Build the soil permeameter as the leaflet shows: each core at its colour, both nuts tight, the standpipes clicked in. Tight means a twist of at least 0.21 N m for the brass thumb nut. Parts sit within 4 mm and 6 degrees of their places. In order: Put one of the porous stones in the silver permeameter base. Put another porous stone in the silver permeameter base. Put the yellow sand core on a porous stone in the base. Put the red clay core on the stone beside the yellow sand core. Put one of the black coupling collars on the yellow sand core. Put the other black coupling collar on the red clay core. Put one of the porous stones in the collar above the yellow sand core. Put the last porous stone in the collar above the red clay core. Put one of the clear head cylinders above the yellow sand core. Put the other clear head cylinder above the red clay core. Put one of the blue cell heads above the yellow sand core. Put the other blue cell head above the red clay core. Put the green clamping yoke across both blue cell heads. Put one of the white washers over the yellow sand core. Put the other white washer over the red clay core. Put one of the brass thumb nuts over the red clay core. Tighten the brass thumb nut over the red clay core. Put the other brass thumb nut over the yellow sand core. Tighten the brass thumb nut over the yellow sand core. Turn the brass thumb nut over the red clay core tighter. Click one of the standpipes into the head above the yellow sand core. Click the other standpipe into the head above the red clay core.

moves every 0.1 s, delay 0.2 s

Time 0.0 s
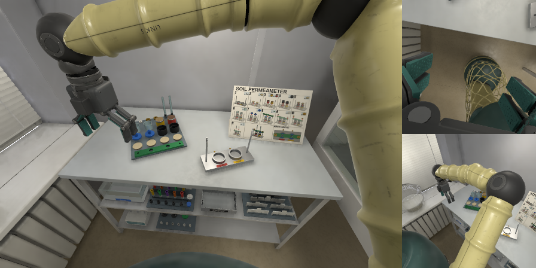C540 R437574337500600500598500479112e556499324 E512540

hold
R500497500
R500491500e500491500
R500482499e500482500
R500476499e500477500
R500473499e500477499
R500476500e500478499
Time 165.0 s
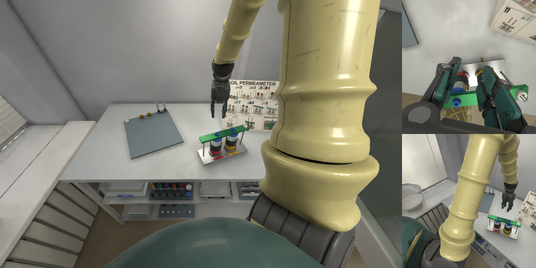C545 R520624409501600500600499494038e535469340 E461545

R448510516501495501500
R448510516501495501500
R448511516500495501500
R449511516500495501500
R450511516501495501500
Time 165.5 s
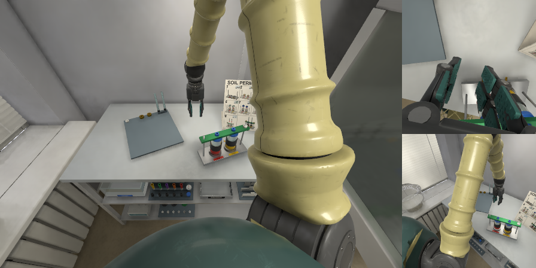C545 R492629417500600500600500503038e518477348 E461545

R449512515501495500500
R449512515501495500500
R449513515500495501500
R450513516500495501500
R451513516501495501500
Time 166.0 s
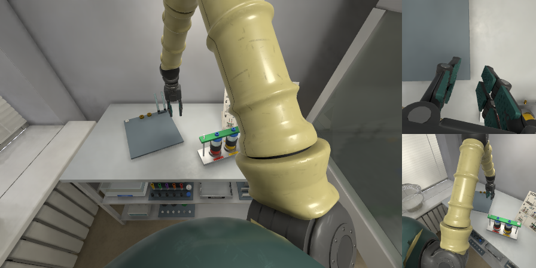C545 R466635425501600500599499512038e500489354 E461545

R449513516501495501500
R449513515501495501500
R450514515501495501500
R451515516501495500500
R450515516500495500500
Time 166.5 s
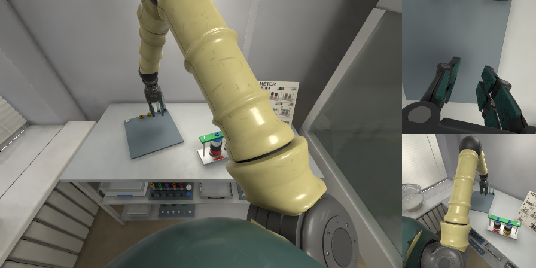C545 R436643434500600499598500522038e485505360 E461545

R449515516501495501500
R450516516501495501500
R451516516501495501500
R452517516501496501500
R454517515501497501500
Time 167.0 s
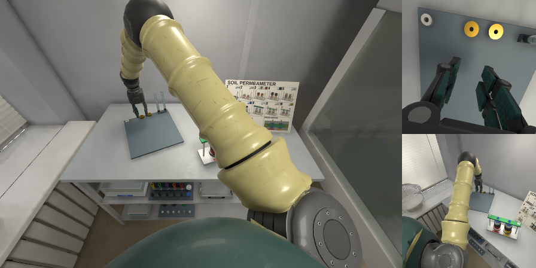C545 R411651442501600499595500530038e470527364 E461545

R460516512501498501500
R468514510
R480510507
R489507504
R496503502501499500500
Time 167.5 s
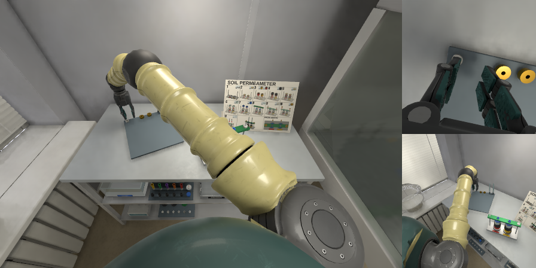C545 R387659449500600499593500536038e458556366 E461545

R499501501
hold
hold
R498498499
R495498497
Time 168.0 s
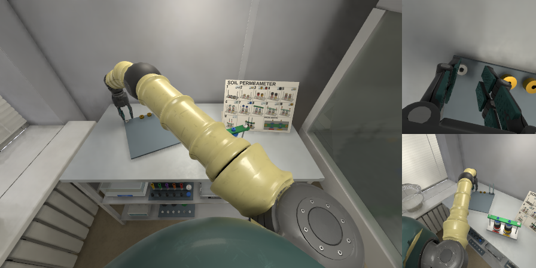C545 R383662451500600500593500537038e457562366 E461545

R493505495
R493512495
R495515497
R498514499
R501511499
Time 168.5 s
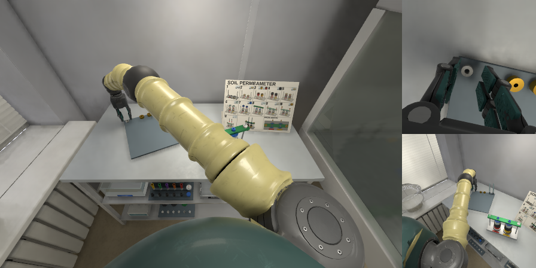C545 R380664449500600500593500537038e455565365 E461545

R501506500
R500502500
hold
hold
R500499500500500500462
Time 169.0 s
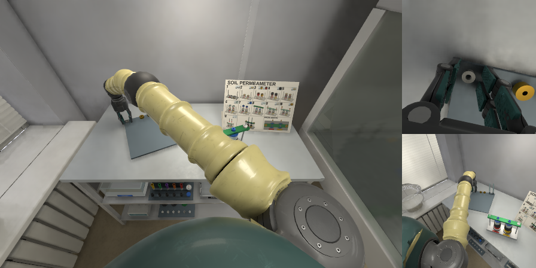C545 R380670449500600500593500537038e455569365 E461545

hold
R500500500
hold
hold
hold
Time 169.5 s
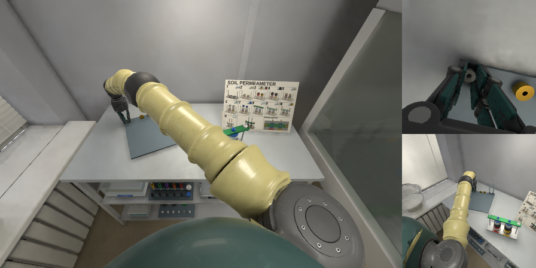C545 R379669449500600500593500537018e455569365 E461545

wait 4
R501500499
hold
hold
hold
R500494500
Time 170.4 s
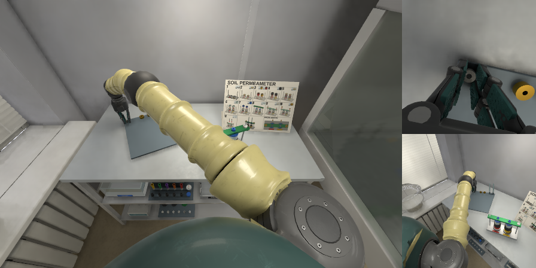C545 R380669449500600500593500537017e455568365 E461545

R501488499
R508483495
R519482488
R530479482
R540478476
R545478474499501500500
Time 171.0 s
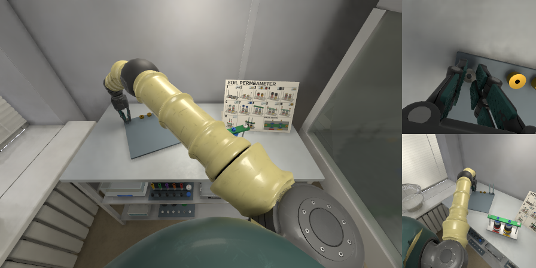C545 R384664446500600501593500537017e457555365 E461545

R546479473e526441494
R546480473
R546481474
R546482474
R546482473
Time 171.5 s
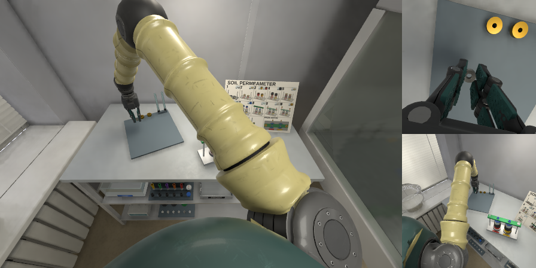C545 R407653433499600501593501536017e469521360 E461545

R545482473
R546483474
R546484474
R546484474
R546484474
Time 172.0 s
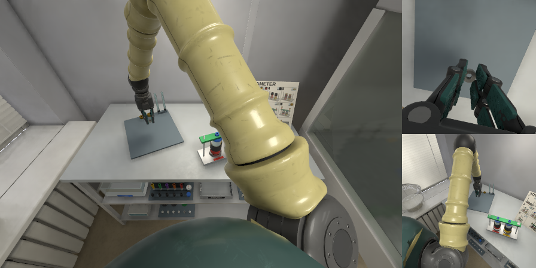C545 R432643419499600501593501536017e484498354 E461545

R547484473
R547485474
R546485474
R547485473
R546486473
